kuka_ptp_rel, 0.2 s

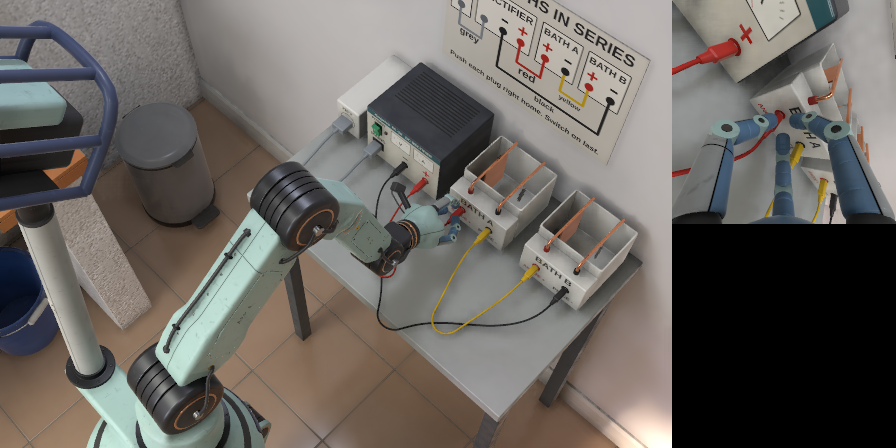R joints 5 33 118 -8 -41 64, 616 -39 917, 87 0 -50, 25 -86 44, 18, tips 0 -17 146, 14 8 147, -15 7 145. Torso joints 255. Base. Camera -132 -551 2391, 33 39 -86, 71 -70 -4

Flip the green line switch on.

PTP_REL {A1 -1.81, A2 -2.86, A3 4.07, A4 2.72, A5 -1.11, A6 -1.51}
GRIP(14.3)
SET_thumb({thumb_x 0.0, thumb_y 5.8, thumb_z 0.3})
SET_index({index_x -6.1, index_y -3.0, index_z -0.1})
SET_middle({middle_x 3.7, middle_y -1.8, middle_z 0.8})
